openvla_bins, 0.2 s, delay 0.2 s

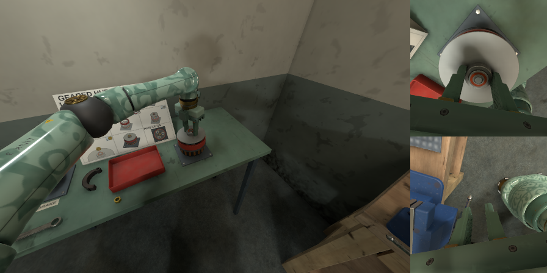R 496 287 169, 1 77 64, -56 53 -64, 21. L -61 -24 593, -1 77 64, 83 36 -43, 39. Base. Camera 484, 0 -77 -64

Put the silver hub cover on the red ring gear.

128 128 128 128 128 128 50 128 132 131 126 130 125 68 128 128 128
